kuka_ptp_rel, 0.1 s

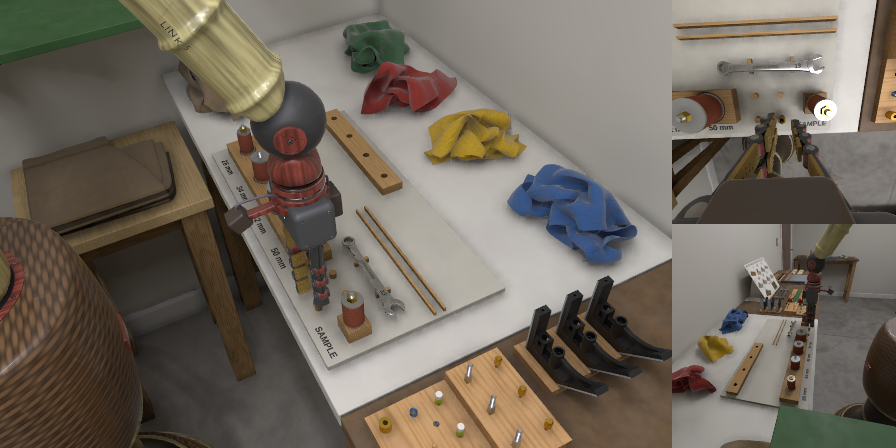R joints 20 7 38 103 0 31 -19, 476 -157 66, 1 0 -100, -1 -100 0, 23. Torso joints 246. Base. Camera 310 -681 705, 27 67 -69, 90 -43 -7

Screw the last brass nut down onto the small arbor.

PTP_REL {A1 -0.08, A2 0.30, A3 0.18, A4 -0.13, A5 0.00, A6 -0.35, A7 0.08}
